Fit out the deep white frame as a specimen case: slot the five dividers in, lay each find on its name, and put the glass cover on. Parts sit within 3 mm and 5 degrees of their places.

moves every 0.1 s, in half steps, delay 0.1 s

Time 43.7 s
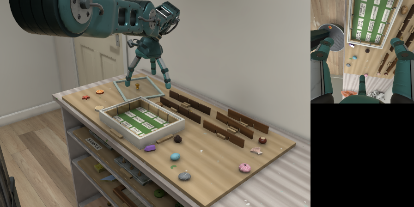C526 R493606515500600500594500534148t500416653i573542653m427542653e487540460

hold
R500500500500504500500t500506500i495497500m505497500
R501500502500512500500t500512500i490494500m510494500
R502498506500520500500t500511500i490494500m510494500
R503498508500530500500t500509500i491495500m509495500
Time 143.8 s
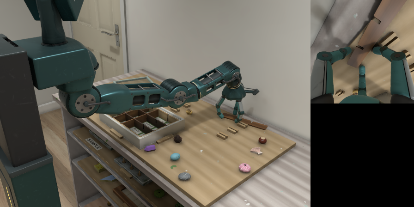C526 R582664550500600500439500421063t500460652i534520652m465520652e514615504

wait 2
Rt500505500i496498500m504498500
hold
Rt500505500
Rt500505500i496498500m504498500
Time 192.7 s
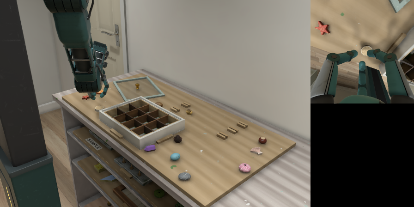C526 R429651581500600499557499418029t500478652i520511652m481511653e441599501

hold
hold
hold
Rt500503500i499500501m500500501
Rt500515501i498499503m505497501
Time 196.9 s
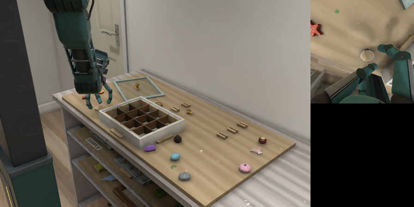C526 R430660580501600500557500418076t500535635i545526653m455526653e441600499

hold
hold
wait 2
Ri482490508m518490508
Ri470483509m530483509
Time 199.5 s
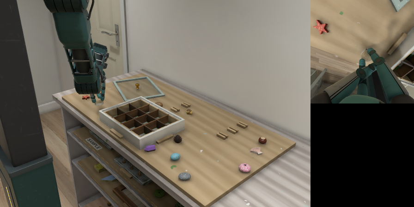C526 R430650579501600500557500418038t500535635i521512663m482511662e441600499

R550458442501518502500i481489494m517490494
R562486427498522501500
R567500421498524501500i480488493m518489493
R568502422500526500500i479488493m519489493
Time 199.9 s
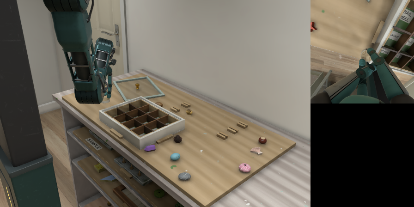C526 R442643566500600501544501410038t500535635i521512663m481511662e443604489

R567504424500524500500i478487492m520489493
R567504424499524498500i477487492m520488492
R567504424499524498500i476486491m521488492
R568502422499524498500i475486490
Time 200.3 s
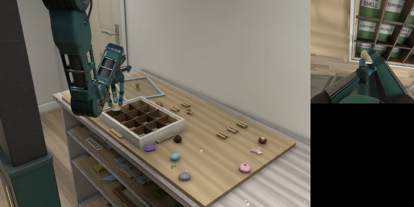C526 R456644549500600502526502404038t500535635i521512663m481511662e444608473

R567502424500524500500i474485490m522487491
R567502424500526500500m523487491
R567502424499524498500i473485489m524486490
R567504424499524498500i472484489m525486490
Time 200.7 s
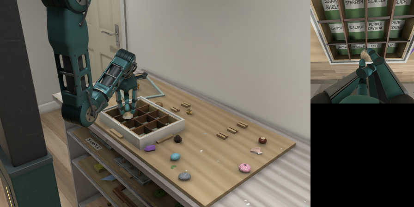C526 R471644532499600502508502400038t500535635i520512663m481511663e441608461

R561504430499522498500i471484488m525485490
R552502438499520498500i471483487m526485489
R539500454499514498500i470483487m527484489
R524502472500508500500i469482486m528484488
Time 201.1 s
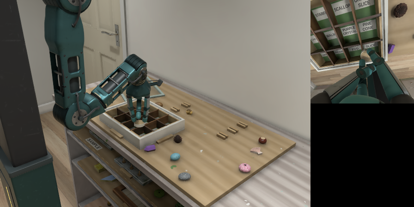C526 R484644517500600502492503400037t500535635i520511663m480512663e435608457

R512500489i469482486m529483488
R503500498i468482485m530483487
Ri467481485m531482486
Ri467481484
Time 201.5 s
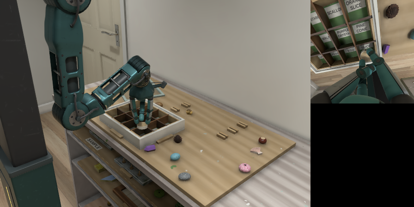C526 R486645514500600503490503401037t500535635i519511663m479512663e434608457

Rm532481485
Ri466481483m533481485
Ri466480483m534480484
Ri465480482m535480483
R500504500i464480482m536479483
R500520500i464479481m536479482
R500536500i463479481m537478482
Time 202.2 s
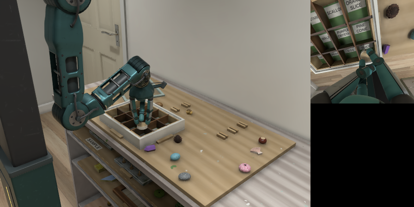C526 R486645514500600503490503401037t500535635i519511663m479512663e434608457

R499548498i463479480m538478481
R499552498m539478480
R499540498i462478480
R500524500m540477479
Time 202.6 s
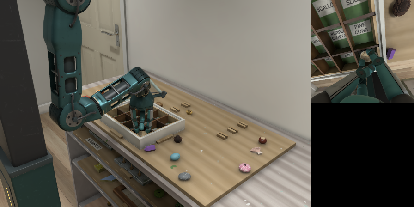C526 R486656514500600502490502401037t500535635i519511663m479512663e433608455

R500510500499502498500i462478479
R500504500i461478479m541476479
R500500500500500500500m541476478
Ri461477478
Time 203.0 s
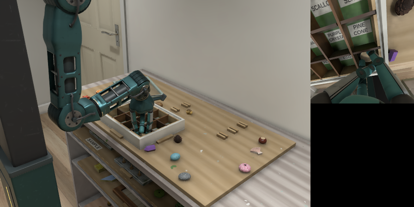C526 R486658514501600502489502401037t500535635i519511663m479512663e432608455

Ri460477478
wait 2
R501500502
hold
R503500501
R503500501
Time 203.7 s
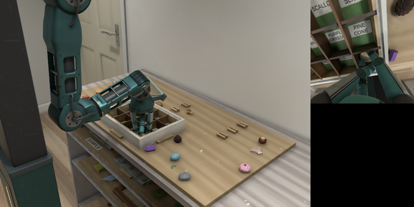C526 R486658514500600502489502401037t500535635i519511663m479512663e432608455

R501500502
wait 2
Ri483490494m518490494
Ri508505501m492505501
hold
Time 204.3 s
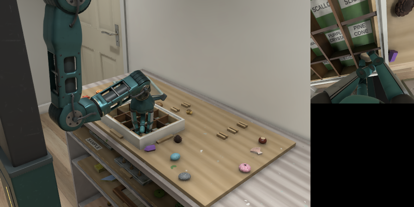C526 R486658515500600502489502401037t500535635i519511663m479512663e433608455

hold
Ri508505501m492505501
Ri508505501m492505500
Ri508505501m492505500
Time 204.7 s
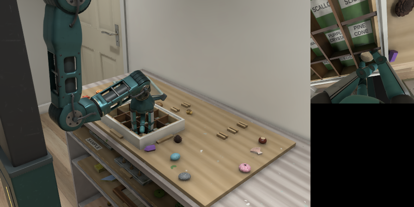C526 R486658515500600502489502401051t500535635i527515664m470518664e433608455

Ri508505500m494504500
Ri508505500m496503500
Ri508504500m495503500
Ri505503500m493504500
Rm492505500
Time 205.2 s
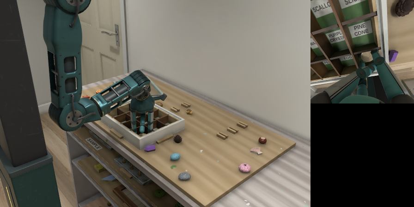C526 R486658515500600502489502401055t500535635i530518664m468518664e433608455

Ri505503500m495503500
R500496500i505503500
R500492500i505503500
R502486499
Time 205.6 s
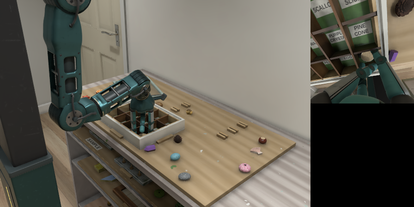C526 R486657515500600502489502401054t500535635i529517664m468519664e433608455

R502480499
R500474500
R500472500i505503500
R500472500
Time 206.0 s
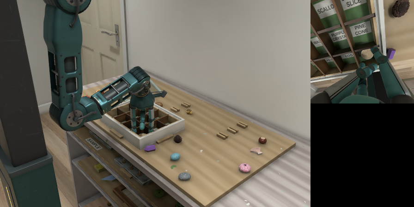C526 R486654515501600502489502401055t500535635i530518664m467519664e433608455

R500474500i505503500m495503500
R500484500i505503500
R500494500i505503500m498501500
Ri503502500m498501500
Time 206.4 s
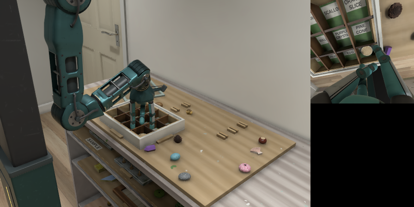C526 R486648515501600502489502401064t500535635i536521664m462522664e434608456

hold
Ri482489499m515492499
R500494500
R500486500m514492499
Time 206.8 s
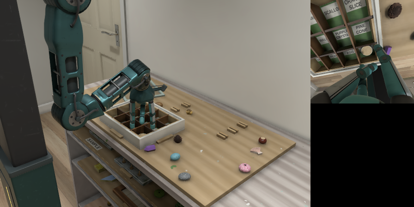C526 R486648515500600502489502401063t500535635i536521664m463521664e434608456

R500484500i489494498m512493498
R500486500i493496498m510494498
Ri495497499
hold
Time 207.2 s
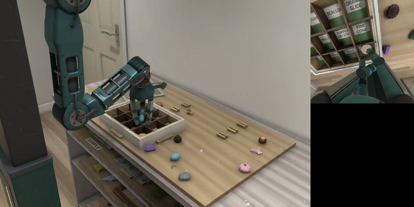C526 R486645515501600502489502401035t500535635i518510662m481511662e435608457

hold
hold
hold
Ri507504501m493504500
hold
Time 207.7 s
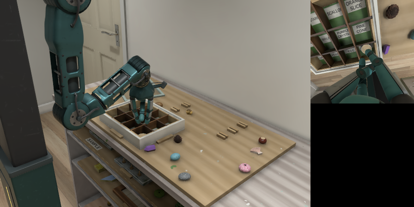C526 R486645515500600502489502401031t500535635i516509662m484509662e435608457

Ri507504500m493504500
Ri507504500m493504500
Ri507504500m493504499
Ri507504500m493504499
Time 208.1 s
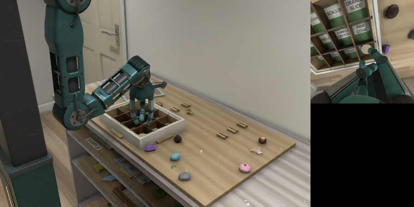C526 R486645515500600502489502401044t500535635i524514662m476514661e435608457

Ri507504499m493504499
Ri507504499m493504499
Ri507504499m493504498
Ri507504498m493504498
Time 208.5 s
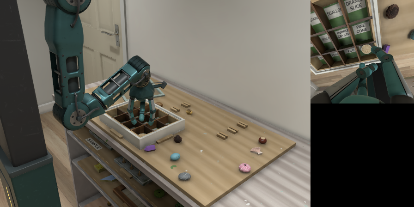C526 R486645515500600502489502401056t500535635i532519662m468518660e435608457

Ri507504498m493504498
Ri507504498m493504497
R504498499i507504498m493504497
R518498490498498501500i507504497m493504497
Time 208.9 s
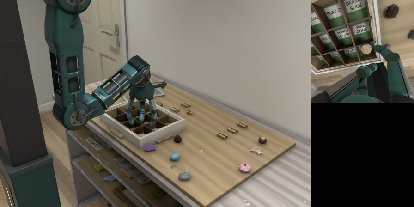C526 R486645515500600502489502401068t500535635i540523659m461523657e435608457

R537500480497494499500i507504497m494504497
R563500465494490499500i507504497m497502497
R584498453493488500500i505503497
R592498447492486498500i502501497m500500499
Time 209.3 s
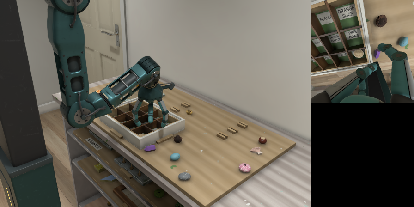C526 R496645509501600499494499400078t500535635i547527656m455526653e439608461

R592498447492486498500i499499498
R592498447492486498500i497498498
R592498447492486498500
R591498448492486498500
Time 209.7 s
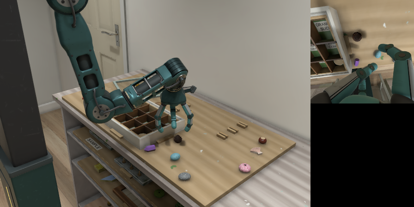C526 R517644497502600494505494400077t500535635i546527653m455526653e454607466

R591498448492486498500
R592498447490486500500
R592496447490486500500
R592496450492486498500
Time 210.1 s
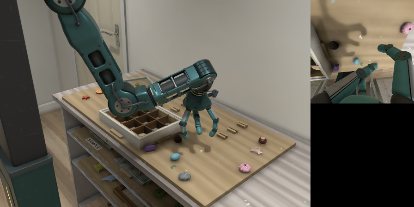C526 R537644485503599488516488402076t500535635i545526653m455526653e473602467

R591498448493486497500
R591498448493486497500
R591498448491486497500
R584498453492488498500
